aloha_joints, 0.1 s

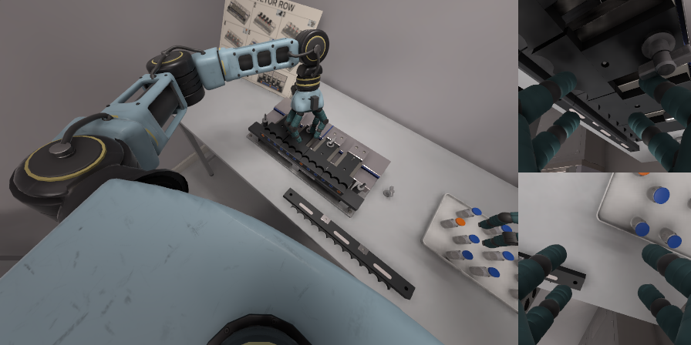R joints 113 87 -103 120 -84 98 -68, 381 -369 195, 0 0 -100, 20 -98 0, 56, tips 19 -36 131, 19 36 131, -19 36 131, -19 -36 131. L joints 75 33 -75 83 -79 92 7, 475 87 120, -28 -31 -91, 74 -67 0, 46, tips 18 34 132, 19 -29 131, -19 -29 131, -19 28 131. Torso joints 692. Base. Camera 107 30 550, 38 23 -90, 52 -86 0
[1.304, 0.575, -1.307, 1.445, -1.382, 1.603, 0.121, 0.41, 0.018, 0.034, 0.132, 0.019, -0.029, 0.131, -0.019, -0.029, 0.131, -0.019, 0.028, 0.131, 1.974, 1.518, -1.795, 2.091, -1.465, 1.713, -1.190, 0.50, 0.019, -0.036, 0.131, 0.019, 0.036, 0.131, -0.019, 0.036, 0.131, -0.019, -0.036, 0.131, 0.692, 0.000, 0.000, 0.000]

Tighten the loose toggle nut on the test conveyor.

[1.304, 0.603, -1.301, 1.401, -1.373, 1.630, 0.054, 0.37, 0.018, 0.029, 0.131, 0.019, -0.029, 0.131, -0.019, -0.029, 0.131, -0.019, 0.028, 0.131, 1.973, 1.513, -1.796, 2.088, -1.465, 1.712, -1.189, 0.50, 0.019, -0.036, 0.131, 0.019, 0.037, 0.131, -0.019, 0.036, 0.131, -0.019, -0.037, 0.131, 0.692, 0.000, 0.000, 0.000]
